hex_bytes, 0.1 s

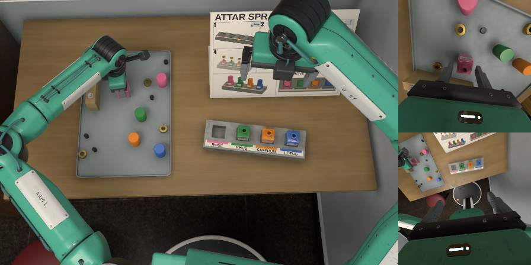R 147 783 376, -1 100 0, 99 1 -11, 110. L -242 1279 584, 0 100 -1, 14 -1 -99, 54. Base. Camera 1344, 0 95 32, 100 0 0

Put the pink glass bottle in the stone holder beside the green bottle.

8008008008008008000007FB80384D800800800828800800800
